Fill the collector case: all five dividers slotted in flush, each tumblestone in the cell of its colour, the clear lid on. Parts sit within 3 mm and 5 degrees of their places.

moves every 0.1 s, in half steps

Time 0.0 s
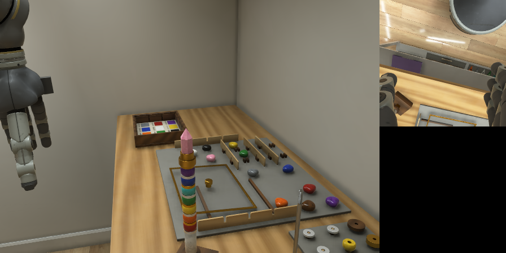C520 R415563394500600500459500591152t500408676i530590678m500590678r470590678e358414407

Rt500501500i500499500m500499500r500499500
R498498511t500509500i500491500m500491500r500491500
R497494525t500512500i500488500m500488500r500488500
R493488549t500511499i500489499m500489499r500489499
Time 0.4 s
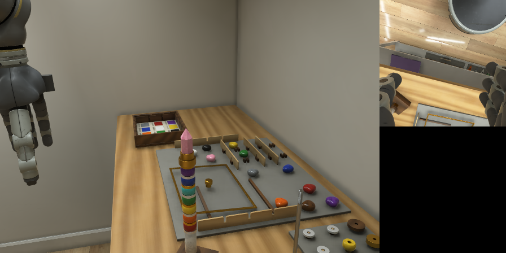C520 R414562398500600500459500591139t500417677i530579679m500579679r470579679e358413409

R491482574t500508499i500490499m500490499r500490499
R488480591t500507500i500489500m500489500r500489500
R488478599t500506500i500488500m500488500r500488500
R487476600t500507500i500488500m500488500r500488500
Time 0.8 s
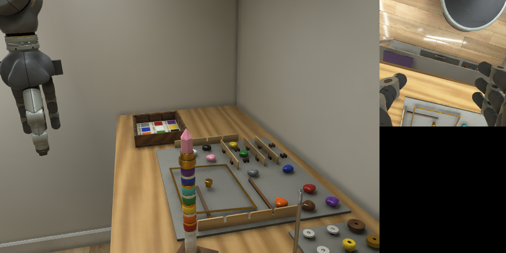C520 R412557418500600500459501591117t500426676i530566678m500566678r470566678e355408419

R486476602t500508499i500488500m500488500r500488500
R486476602t500508499i500488500m500488500r500488500
R487476603t500509500i500488500m500488500r500488500
R489478601t500509500i500488500m500488500r500488500
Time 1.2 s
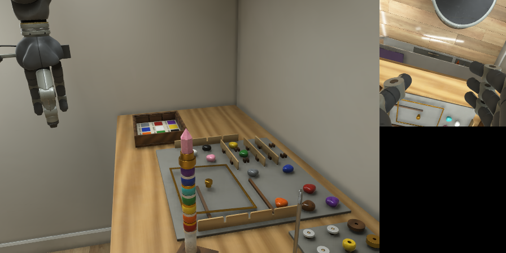C520 R409552441501600499460501591093t500435676i530551678m500551678r470551678e351404430

R487478600t500511500i500488500m500488500r500488500
R487478593t500511500i500488500m500488500r500488500
R489480580t500511500i500488500m500488500r500488500
R493488556t500510500i500488500m500488500r500488500
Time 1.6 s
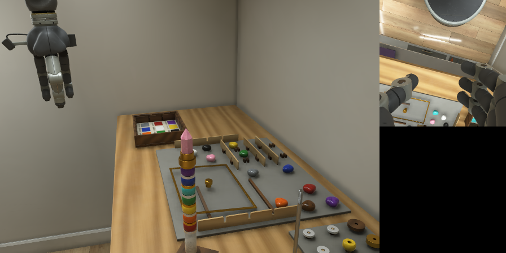C520 R406548459500600499460501591070t500445676i530539678m500539678r470539678e347402438

R497494532t500512500i500488500m500488500r500488500
R500496514t500512500i500488500m500488500r500488500
Rt500512500i500488500m500488500r500488500
R500500500t500512500i500494500m500494500r500494500
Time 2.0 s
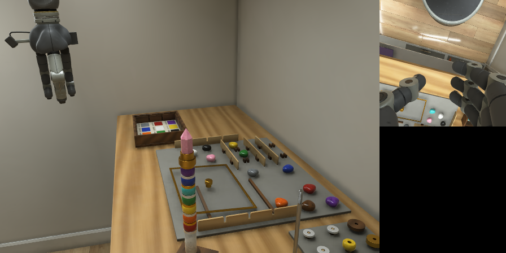C520 R406547464500600500459500591043t500458676i530524678m500524678r470524678e347402440

Rt500512500i500495500m500495500r500495500
Rt500513500i500496500m500496500r500496500
Rt500513500
Rt500506500i500499500m500499500r500499500
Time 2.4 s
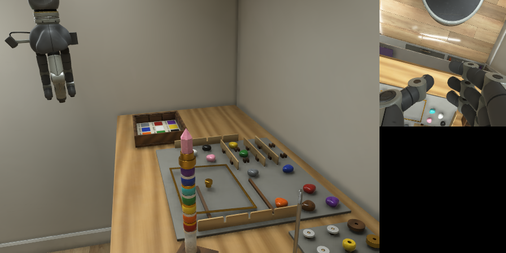C520 R406547464500600500459500591021t500474676i530518678m500518678r470518678e347402440

Rt500506498i500495499m500495499r500495499
Rt500505500i500499500m500499500r500499500
Rt500506498i500498499m500498499r500498499 B503500497
Rt500511496i500496498m500496498r500496498 B512500489
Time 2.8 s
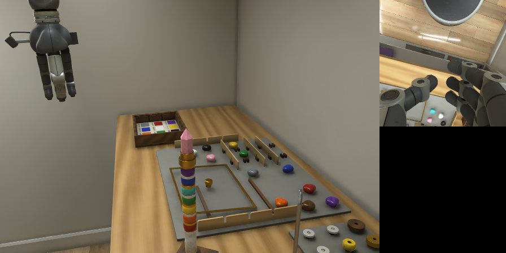C520 R406547463500600500460500591014t500479675i530516678m500516678r470516678e348402440

Rt500501500i500501500m500501500r500501500 B525500478
Rt500499502 B536499467
B545498458
R502500497 B553498453
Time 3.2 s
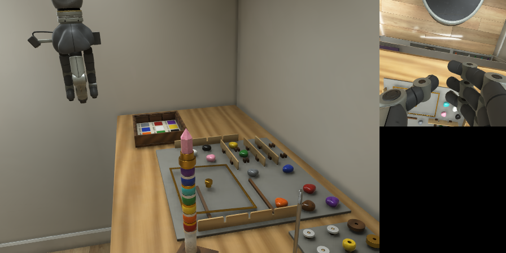C520 R426547456500600500470500595013t500481676i530517678m500517678r470517678e362402440

B559497449
B562497445
B562497445
B561497446
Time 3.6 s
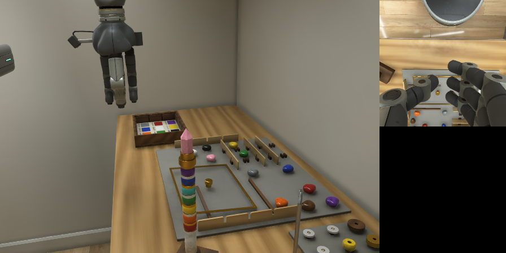C520 R454547442500600500487500599013t500481676i530517678m500517678r470517678e388402437

B557497449
B550498456
B541498464
B532499472
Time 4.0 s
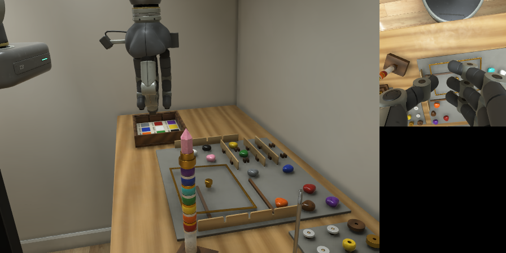C520 R473547429500600500499500600013t500480676i530517678m500517678r470517678e409402431

B521499482
R498498503
hold
hold
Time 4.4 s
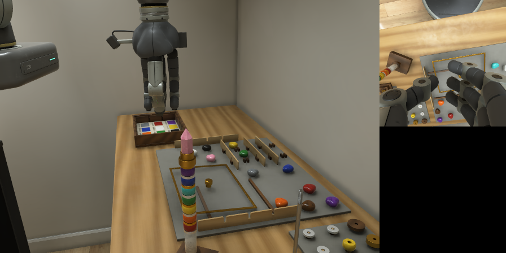C520 R477547426500600500502500600013t500480676i530517678m500517678r470517678e414402429

hold
hold
hold
hold
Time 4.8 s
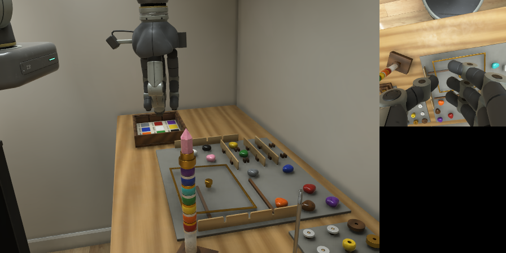C520 R477547426500600500502500600013t500480676i530517678m500517678r470517678e414402429

hold
hold
hold
R500504500
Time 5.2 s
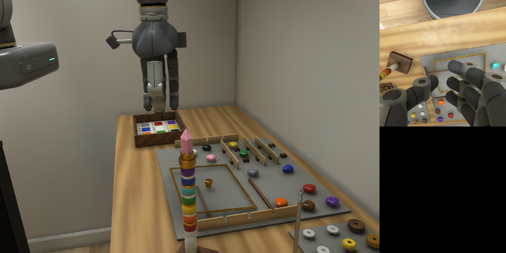C520 R477547426500600500502500600013t500480676i530517678m500517678r470517678e414402429

R500516500e500516500
R500528500e497530501
R500538500e497538501
R500544500e503542499
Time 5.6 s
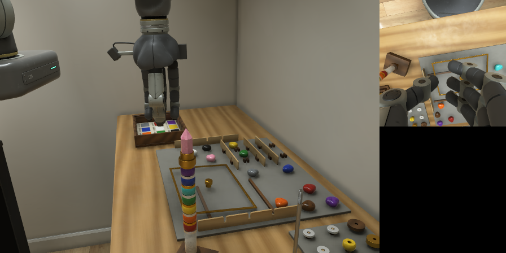C520 R477554426500600500502500600013t500480676i530517678m500517678r470517678e414408429

R500550500e507544497
R500546500e504542498
R500540500e500540500
R500538500e499540502
